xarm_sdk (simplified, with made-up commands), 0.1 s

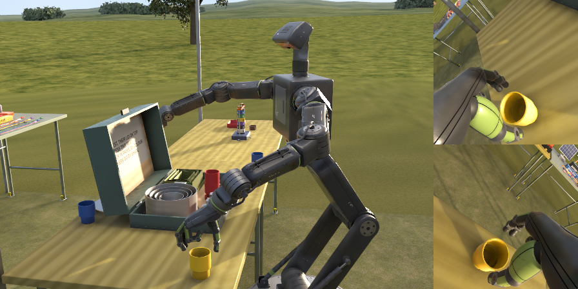R 667 -431 101, 0 0 -100, 95 -32 0, 76, tips 15 1 124, 24 92 125, 6 92 126, -10 41 66, -21 39 59. L 484 603 92, 1 0 -100, -95 32 -1, 76, tips 15 -1 124, 24 -92 126, 6 -92 126, -10 -40 66, -21 -39 59. Base. Camera 556 1731 668, -11 -96 -24, -99 11 -2
right.set_servo_cartesian([666.7, -430.7, 100.7, -179.9, 0.1, 71.5])
right.set_gripper_position(675)
right.move_thumb(15.1, 1.1, 124.4)
right.move_index(23.6, 92.2, 125.4)
right.move_middle(6.3, 92.4, 125.5)
right.move_ring(-9.9, 40.5, 66.0)
right.move_little(-21.0, 39.4, 59.4)
left.set_servo_cartesian([483.6, 602.7, 92.2, -179.7, 0.0, -108.5])
left.set_gripper_position(676)
left.move_thumb(14.8, -1.1, 124.4)
left.move_index(23.5, -92.3, 125.5)
left.move_middle(6.4, -92.5, 125.6)
left.move_ring(-9.9, -40.1, 66.1)
left.move_little(-21.1, -39.3, 59.2)
base.move(0.0, 0.0, 0.0)

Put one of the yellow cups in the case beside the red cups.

right.set_servo_cartesian([666.8, -430.5, 100.7, -179.9, 0.0, 71.4])
right.move_thumb(15.2, 1.2, 124.4)
right.move_index(23.5, 92.3, 125.4)
right.move_middle(6.2, 92.6, 125.5)
right.move_ring(-9.9, 40.5, 65.7)
right.move_little(-20.7, 39.4, 59.5)
left.set_servo_cartesian([483.9, 601.8, 73.6, -179.7, 0.0, -108.0])
left.set_gripper_position(604)
left.move_thumb(14.8, -7.1, 124.4)
left.move_index(23.5, -87.3, 125.5)
left.move_middle(6.4, -86.5, 125.6)
left.move_ring(-9.9, -40.1, 66.2)
left.move_little(-21.2, -39.4, 59.1)
base.move(0.0, 0.1, 0.0)
